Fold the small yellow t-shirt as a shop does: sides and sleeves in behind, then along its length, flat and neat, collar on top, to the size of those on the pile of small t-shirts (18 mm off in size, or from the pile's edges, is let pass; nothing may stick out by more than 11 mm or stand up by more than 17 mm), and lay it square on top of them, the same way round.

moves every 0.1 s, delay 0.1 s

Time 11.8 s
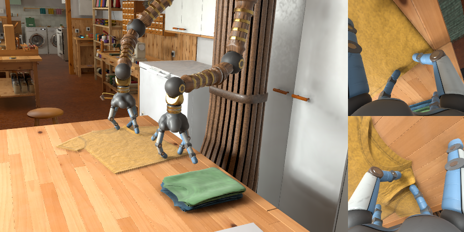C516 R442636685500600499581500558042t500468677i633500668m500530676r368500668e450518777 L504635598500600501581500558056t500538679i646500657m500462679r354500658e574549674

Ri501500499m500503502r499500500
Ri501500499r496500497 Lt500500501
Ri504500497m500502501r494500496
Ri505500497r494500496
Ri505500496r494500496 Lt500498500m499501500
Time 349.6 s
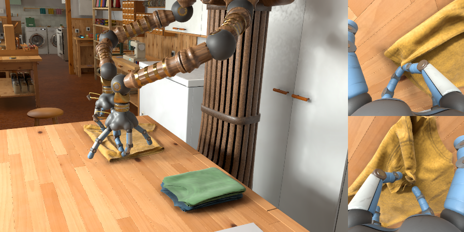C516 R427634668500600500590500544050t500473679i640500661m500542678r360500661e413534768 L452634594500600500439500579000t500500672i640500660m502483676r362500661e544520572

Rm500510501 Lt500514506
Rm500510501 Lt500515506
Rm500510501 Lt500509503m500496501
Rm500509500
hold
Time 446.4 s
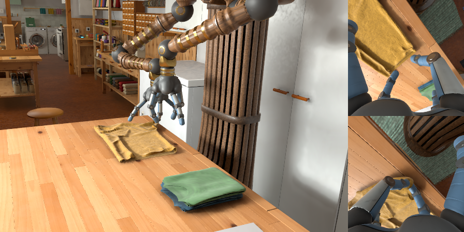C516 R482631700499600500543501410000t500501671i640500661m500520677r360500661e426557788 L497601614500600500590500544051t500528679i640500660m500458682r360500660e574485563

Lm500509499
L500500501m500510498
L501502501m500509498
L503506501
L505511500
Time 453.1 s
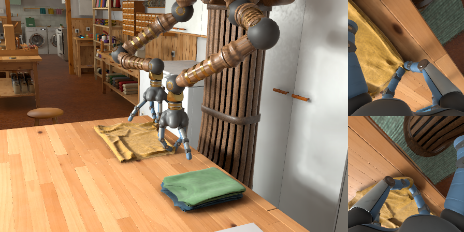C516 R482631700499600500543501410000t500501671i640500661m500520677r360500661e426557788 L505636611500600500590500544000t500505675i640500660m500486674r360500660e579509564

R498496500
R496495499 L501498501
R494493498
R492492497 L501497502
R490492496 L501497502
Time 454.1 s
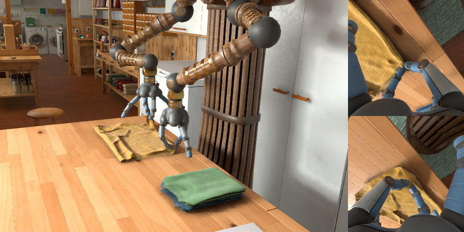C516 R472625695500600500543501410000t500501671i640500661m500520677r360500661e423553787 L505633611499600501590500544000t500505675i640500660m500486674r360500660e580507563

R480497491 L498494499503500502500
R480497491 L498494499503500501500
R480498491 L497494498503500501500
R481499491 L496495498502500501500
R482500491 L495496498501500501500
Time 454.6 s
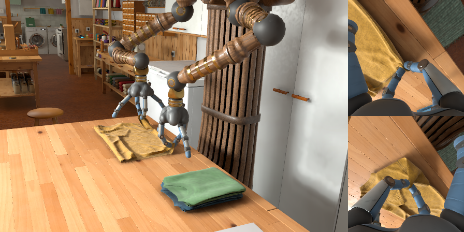C516 R461623689500600500543500410000t500501671i640500661m500520677r360500661e421550785 L504631610497600507590500544000t500505675i640500660m500486674r360500660e584505563

R482500492 L494496498
R483499493 L492496497
R484500493 L490497497e489496499
R485501493 L489497496
R487501494 L490497496
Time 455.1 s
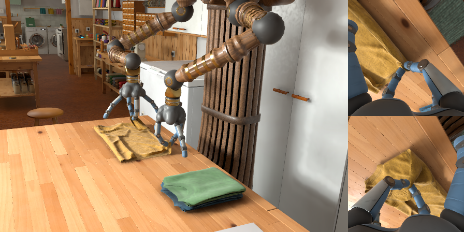C516 R451623684500600500544500410000t500501671i640500661m500520677r360500661e419548783 L499629608496600508590500544000t500505675i640500660m500486674r360500660e580503563

R489501495 L491497497
R492501496e497495496 L492498497
R494500498 L494498498
R495500499 L496499500
R497500500 L498499500
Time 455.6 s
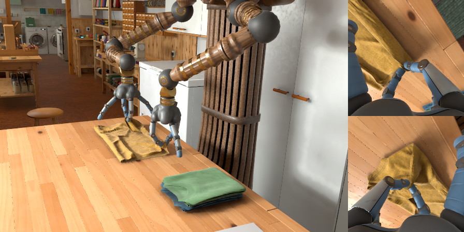C516 R446624682500600500543500410000t500501671i640500661m500520677r360500661e418546782 L495628606496600508590500544000t500505675i640500660m500486674r360500660e578503563

hold
L500499501
hold
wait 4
R499500500 L500500501
R497500499 L499500500
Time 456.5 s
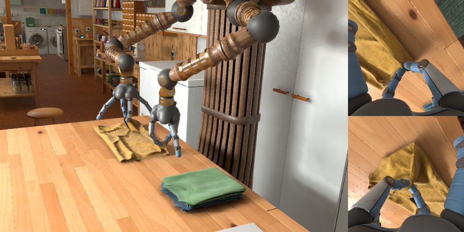C516 R445624681500600500543500410000t500501671i640500661m500520677r360500661e418546782 L494628606496600508590500544000t500505675i640500660m500486674r360500660e578503563

R494501498 L497500500
R491501497 L496500500
R489502495 L495501499
R488502494 L495501498
R487502494 L495501498
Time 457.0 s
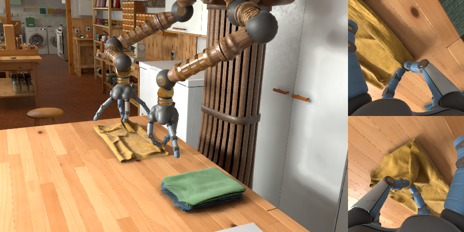C516 R440625678500600500544500410000t500501671i640500661m500520677r360500661e418546780 L492629605496600508590500544000t500505675i640500660m500486674r360500660e576504563

R487501494500500500500 L495501498
R487502495 L494501499
R487502495 L494500499
R488502494 L494500498
R488502494 L495501498
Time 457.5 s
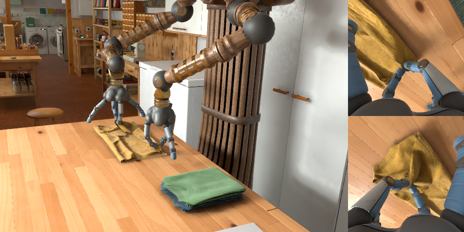C516 R434626675500600500544500410000t500501671i640500661m500520677r360500661e417545777 L489629603496600508590500544000t500505675i640500660m500486674r360500660e574505563

R489501495 L495501498e491501501
R490501496 L496500499e491500501
R493501497 L497500500
R496501499 L499500500
hold
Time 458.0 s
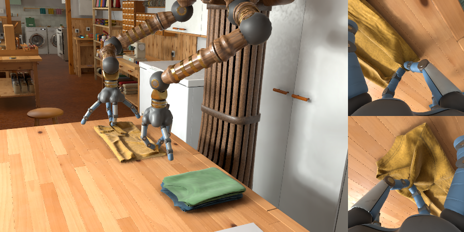C516 R428627672500600500544500410000t500501671i640500661m500520677r360500661e417544775 L486630602496600508590500544000t500505675i640500660m500486674r360500660e572505563

hold
hold
hold
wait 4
R499500501 L500500501
R498500500 L499500501
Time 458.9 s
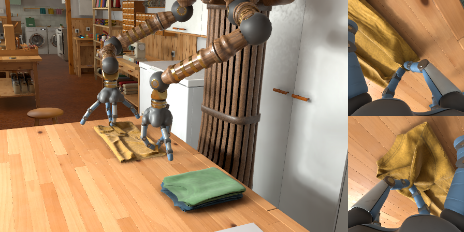C516 R428627672500600500544500410000t500501671i640500661m500520677r360500661e417544775 L486630602496600508590500544000t500505675i640500660m500486674r360500660e572505563

R497501499 L498501501
R495502498 L497501500
R494503498 L496502499499500499500
R494503498 L495502499
R493503498500499500500 L495502499
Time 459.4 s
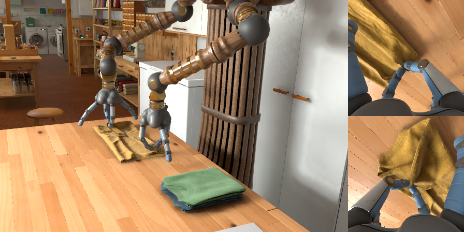C516 R425629670500600500544500410000t500501671i640500661m500520677r360500661e417544773 L484631601497600507590500544000t500505675i640500660m500486674r360500660e569506564

R493503497 L496502499499500500500
R493503497 L497503499
R494503498e499498494 L497503499499500500500
R494502498e499498495 L496502499
R494502498e500499495 L496501500499500500500
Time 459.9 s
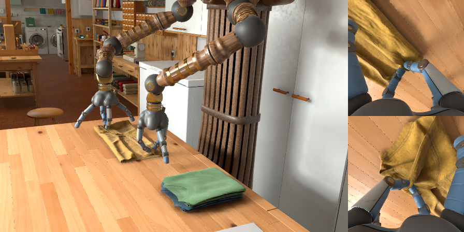C516 R421631668500600500545500410000t500501671i640500661m500520677r360500661e417543771 L482633599497600506590500544000t500505675i640500660m500486674r360500660e567507564

R496502499e500500496 L497501501
R498501500 L499501501
hold
hold
hold
Rt500486508m500496501
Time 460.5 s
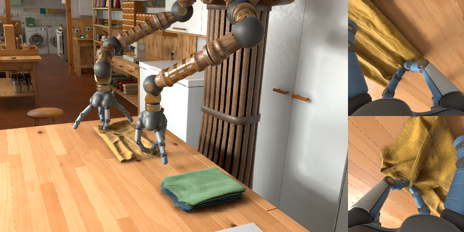C516 R420631667500600500544500410000t500501671i640500661m500520677r360500661e417543770 L481634599497600505590500544000t500505675i640500660m500486674r360500660e566508564

Rt500491501 L500499501
Rt500491501m500498501
Rt500491501
Rt500490501
Rt500491500
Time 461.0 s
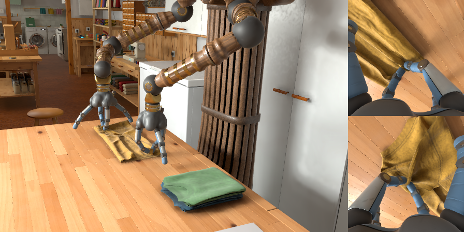C516 R420631667500600500544500410013t500484675i640500661m500517678r360500661e417543770 L481634599497600505590500544000t500505675i640500660m500486674r360500660e566508564

Rt500491500
Rt500489501 L501499502500500499500
Rt500487502
Rt500486503 L500499501
Rt500485503
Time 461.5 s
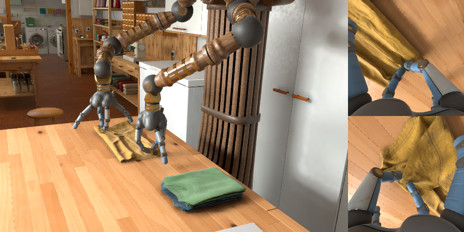C516 R420631667500600500544500410029t500468676i640500661m500517678r360500661e417543770 L481634599498600505590499544000t500505675i640500660m500486674r360500660e565508564

Rt500484502
Rt500487501
Lt500507504m500491505
Lm500494500
Lm500494500
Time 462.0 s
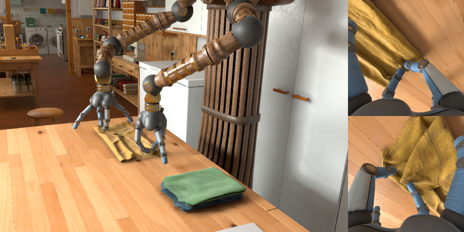C516 R420631667500600500544500410047t500451679i640500661m500517678r360500661e417543770 L481633599498600505590499544009t500510679i640500660m500481675r360500660e565508564

Lm500494500
Lt500501500m500493501
Lm500492501
Lm500492501
Lm500491502
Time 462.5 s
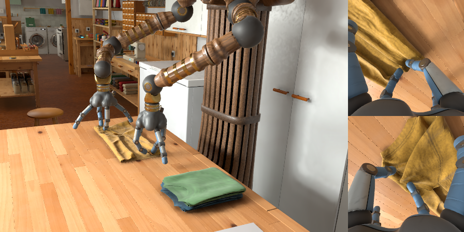C516 R420631667500600500544500410047t500451679i640500661m500517678r360500661e417543770 L481633599498600505590499544021t500512679i640500660m500471676r360500660e565508564

Lm500490502
Lm500490502
Lm500490502
Lm500491501
Lm500494501
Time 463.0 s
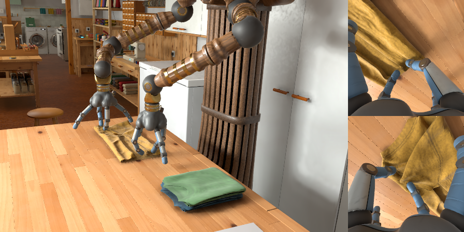C516 R420631667500600500544500410047t500451679i640500661m500517678r360500661e417543770 L481633599498600505590499544034t500512679i640500660m500459678r360500660e565508564

R500499501
R500497501 L500498501
R500495501 L500495501
R501491501 L501490501
R501487502 L501486502e498490499
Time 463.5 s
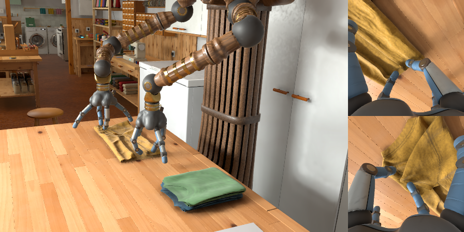C516 R420629667500600500544500410047t500451679i640500661m500517678r360500661e417543771 L481631599498600505590499544037t500512679i640500660m500456679r360500660e566506564

R501482502 L500482502e497487499
R500480501 L499479501
R501479500 L499478501499500500500
R501479500 L499478500
R501479499 L497479499499500499500
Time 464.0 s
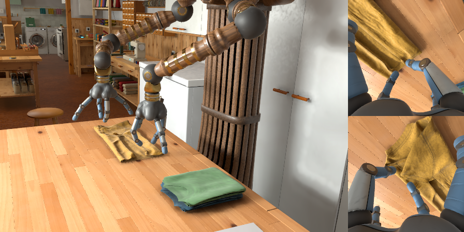C516 R420618667500600500544500410047t500451679i640500661m500517678r360500661e415538771 L480620599498600504590500544037t500512679i640500660m500456679r360500660e567499563

R502479498 L495479499498500499500e492485500
R503479497500501500500e495489494 L494480498e491485501
R504480496 L493480498
R504479495 L492479497499500499500
R505480495 L491480496498500499500
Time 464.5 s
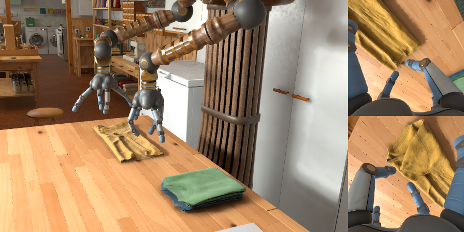C516 R421607665500600500543500410047t500451679i640500661m500517678r360500661e412533769 L477610597499600502590500544037t500512679i640500660m500456679r360500660e565491563

R505483495 L491483496
R504486496 L492487497499500500500
R502490497 L495490498499500500500
R501494499 L497494499
R501497501 L499497501
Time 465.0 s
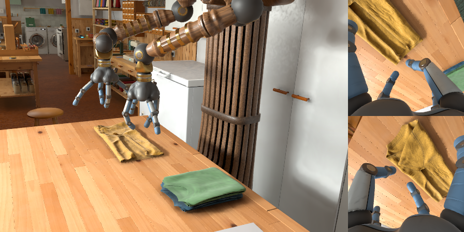C516 R423601662500600500544500410047t500451679i640500661m500517678r360500661e412530766 L473603594500600500590500544037t500512679i640500660m500456679r360500660e562487564

hold
hold
hold
Rt500478502i494500505m500506500r505500503
Ri489500508r513500508
Rt500478501i487500508m500506500r513500508 L500499501
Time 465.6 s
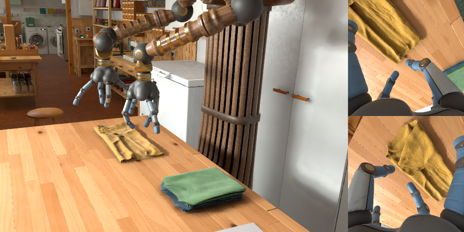C516 R423601662500600500544500410067t500434681i635500664m500520678r365500664e412530766 L473603595500600500590500544037t500512679i640500660m500456679r360500660e562487564

Rt500478499i487500508m500506500r513500508 Le495498501
Rt500478498i486500507m500506500r514500507
Rt500478497i486500507m500506500r514500507
Rt500478495i486500506m500506500r514500506
Rt500478493i486500505m500506499r514500505
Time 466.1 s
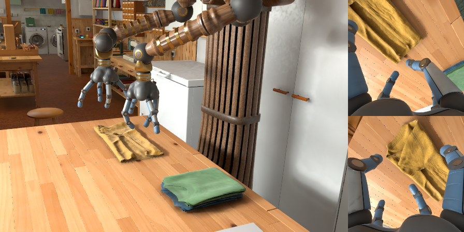C516 R423601662500600500544500410108t500401678i614500675m500529678r386500675e411530766 L473603595500600500590500544037t500512679i640500660m500456679r360500660e562486564

Rt500479492i486500505m500506499r514500505
Rt500482493i485500504m500506499r515500504
Rt500488495i485500504m500508500r515500504
Rt500491497i485500503m500509501r515500503
Rt500493497i485500502m500510501r515500502 Lt500508500i499500500m500492500r501500500
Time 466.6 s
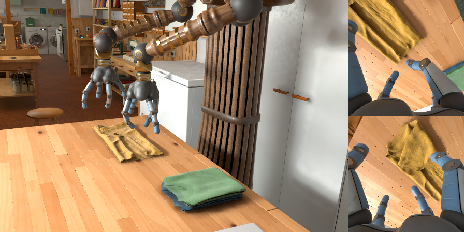C516 R423601662500600500544500410147t500374667i590500682m500540677r410500682e411530766 L473603595500600500590500544037t500512679i640500660m500455679r360500660e562486564

Rt500493497i485500502m500510501r515500502 Li489500508r511500508
Rt500493497i485500501m500510501r515500501 Lt500507499i488500508m500492500r512500508
Rt500494497i485500501m500510501r515500501 Lt500522507i487500508m500491500r513500508
Rt500494497i485500500m500510501r514500500 Lt500522507i487500508m500492500r513500508
Rt500494497i487500500m500509501r513500500 Lt500522506i486500507r514500507
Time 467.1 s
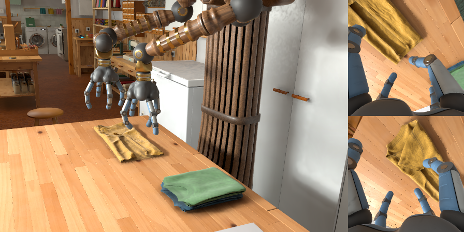C516 R423601662500600500544500410170t500364663i570500684m500553679r430500683e411530766 L473603595500600500590500544072t500535684i626500670m500443679r374500670e562486564

Rt500494497i488500500r512500500 Lt500523504i486500506r514500506
Rt500494496i489500500m500504500r510500500 Lt500523503i486500506r514500506
Rt500493495i489500500r510500500 Lt500523502i486500505r514500505
Rt500493494i489500499r510500500 Lt500523500i486500505r514500505
Rt500494495i489500499r510500500 Lt500523498i485500504r515500504
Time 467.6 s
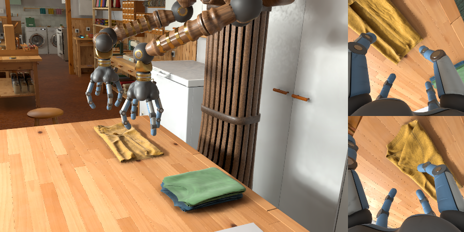C516 R423601662500600500544500410187t500353656i553500683m500560679r446500683e411530766 L473603595500600500590500544110t500570689i604500679m500441679r396500679e562486564

Rt500495496i490500499r510500499 Lt500523497i485500503r515500503
Ri490500499r510500499 Lt500523495i485500503r515500503
Rt500499500i490500499r510500499 Lt500523494i485500502r515500502 B500501500
Rt500502502i490500499r510500499 Lt500522493i485500502r515500502 B500508500
Ri490500498r510500498 Lt500522491i485500501r515500501 B500521500
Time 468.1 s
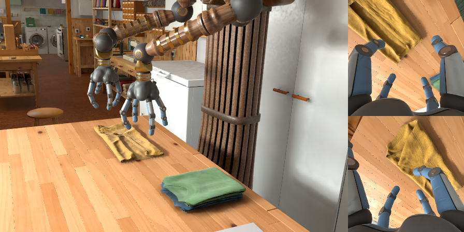C516 R423601662500600500544500410191t500349653i538500682m500560679r461500682e412530765 L473603594500600500590500544147t500607681i582500683m500441679r418500683e563486563

Rt500502502i490500498r510500498 Lt500521490i485500500r515500500 B500535500
R504499496500500500500t500500499i490500497r510500497 Lt500521488i485500500r515500500 B500544501
Ri493500498r508500498 Lt500520487i487500500r513500500 B500545501
Rt500498498 Lt500517487i488500500r511500500 B500539501
Rt500498498 Lt500514488i489500500r511500500 B500527500
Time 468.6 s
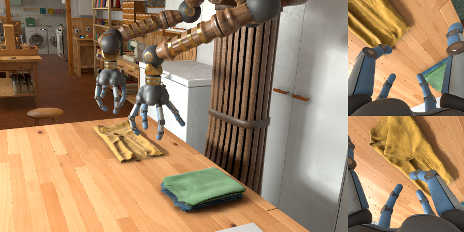C516 R437601640500600500544500410191t500350653i526500679m500560679r474500679e423531747 L487604572499600501590500544182t500642661i559500684m500440679r440500684e574486545

R497500506 Lt500511490i489500500r511500500 B500511500
Rr501500500 Lt500507493i489500499r511500499
Lt500504496i489500499r511500499
Li489500499r511500499
Li490500499r510500499
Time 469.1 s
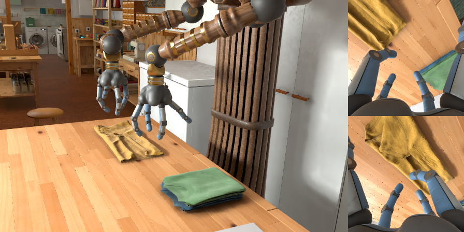C516 R435601642501600499544499410191t500350653i525500679m500560679r475500679e425531745 L485603574500600499590500544191t500651652i544500683m500440679r455500683e575486543

Li490500498r510500499
Li489500498r510500498
Li490500498r510500498
Li490500498r510500497
Li493500498r508500498
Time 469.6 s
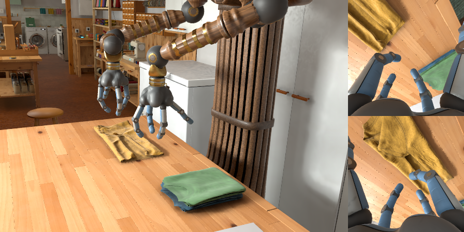C516 R436601640500600500544500410191t500350653i525500679m500560679r475500679e425531744 L486603573500600500590500544191t500651652i528500680m500440679r471500680e576486542

hold
R501500499500499500500 L502500502
R501500498500498500500 L502501503
R500500495500497500500 L503501507500501501500
R500500493500495500500 L503502511499502501500
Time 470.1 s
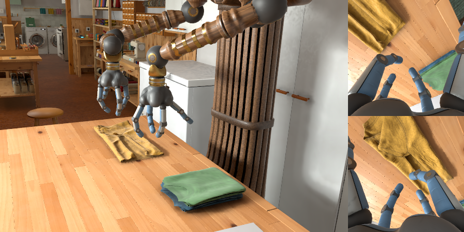C516 R436601639500600500546500411191t500350653i525500679m500560679r475500679e425530743 L487604574499600500590501543191t500651652i525500679m500440679r475500679e576487542

R500501490500493500500 L504503513499503501500
R499502487499492499500 L505504517499504501500
R499503483499490499500 L506506519499504501500
R500504480499488499500 L507507521499505501500
R501504477499486500500 L507507522499505501500e493505501
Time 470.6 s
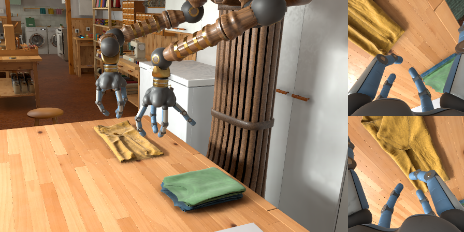C516 R436603630502600500561498421191t500350653i525500679m500560679r475500679e426529734 L490607583497600498593503537191t500651652i525500679m500440679r475500679e575489542

R501505476499486500500e504493472 L507507523499505501500e491504501
R502506475500486499500e506493472 L506507522499506501500e492506501
R503506475499485499500 L506508520499506501500e492507501
R505508475499485499500 L505509519499506501500
R505507475499486500500 L503507516499505502500
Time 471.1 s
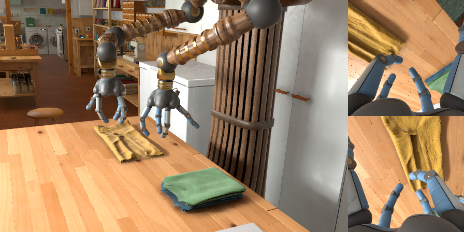C516 R438607614505600501582497443191t500350653i525500679m500560679r475500679e429527719 L492612594494600496597507525191t500651652i525500679m500440679r475500679e571491543

R506508474499486500500 L503507514499505502500
R507508474499485500500 L502507513499506501500
R509509473499484499500 L501508512
R510510470499483499500 L500508511
R511511468499482499500 L499507509
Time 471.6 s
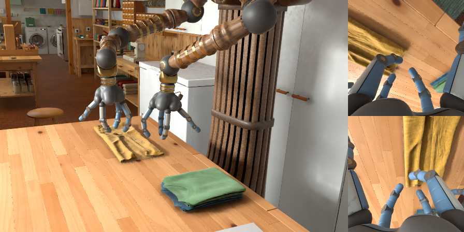C516 R442612598507600502596494471191t500350653i525500679m500560679r475500679e437527702 L493616600493600496598508519191t500651652i525500679m500440679r475500679e568496544

R513511466499482500500 L500507508
R513512469498483500500e526499460 L500508507
R512513473498483500500e526499465 L500507507e494506502
R509511481498484499500 L499506505e494506502
R507510490499486499500 L499506504e496505501
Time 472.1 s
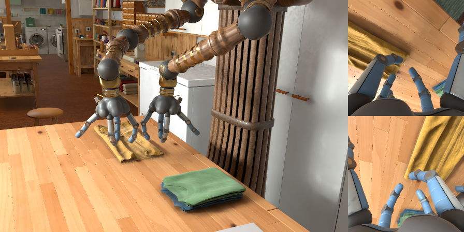C516 R447619583508600503600492501191t500350653i525500679m500560679r475500679e451527684 L493620602493600496598508519191t500651652i525500679m500440679r475500679e565499545

R507510497499490500500 L498507502e497506501
R509509501499493500500 L497507501e497506501
R510507503499494500500 L497506500e498503500
R510505504499495500500 L497504499
R508503505500497500500 L497503499
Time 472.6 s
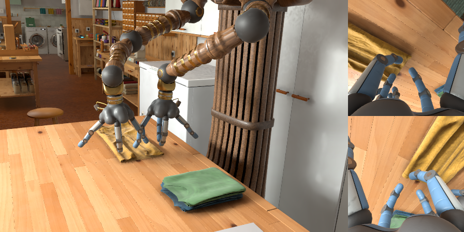C516 R452623583508600503598492516191t500350653i525500679m500560679r475500679e453529682 L491624602493600496598508519191t500651652i525500679m500440679r475500679e564502545

R507503505500497500500 L498503500
R505502504
R503501504 L499500501
R501500503
hold
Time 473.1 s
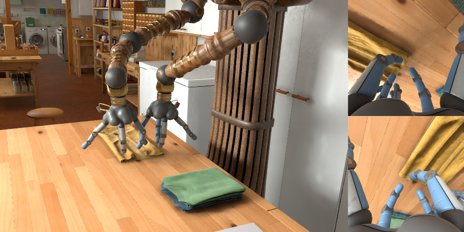C516 R454625584508600504598492519191t500350653i525500679m500560679r475500679e452530683 L490625601493600496598508519191t500651652i525500679m500440679r475500679e563502545

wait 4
R501499502
hold
hold
R501501502500499500500 L501502501500500501500
R501503501501498501500 L501504500501500502500
R501506500502499501500 L501507500502500502500
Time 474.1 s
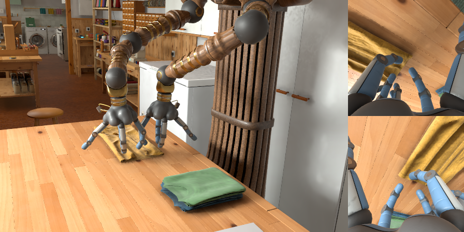C516 R454626584508600505598492520191t500350653i525500679m500560679r475500679e453530682 L490626601491600497598509519191t500651652i525500679m500440679r475500679e565503545

R501509500502500501500 L501510499502500501500
R501511501502500502500 L501512499503500501500
R500511501502500502500 L500511500503500501500
R501510500503500501500 L501510500502500502500
R501510500503500501500 L501510500502500502500
